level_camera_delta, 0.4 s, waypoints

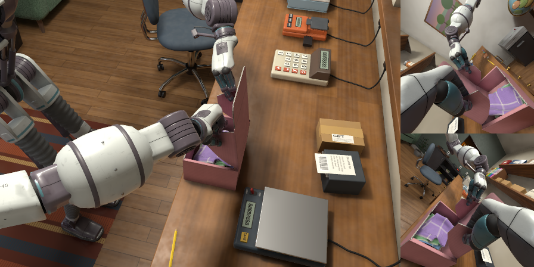R 53 778 671, 37 92 14, 33 -27 90, 0, tips 21 47 152, 25 67 154, 9 56 78. L 98 770 842, 32 89 -32, 15 28 95, 0, tips 21 -47 153, 25 -66 154, 9 -56 78. Base. Camera 1743, 0 75 66, 100 0 0

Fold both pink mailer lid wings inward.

R496506502499500494500t500507498i501493498m500500500 L494507500496501485500t499493497i501507498m500500500 B500500500
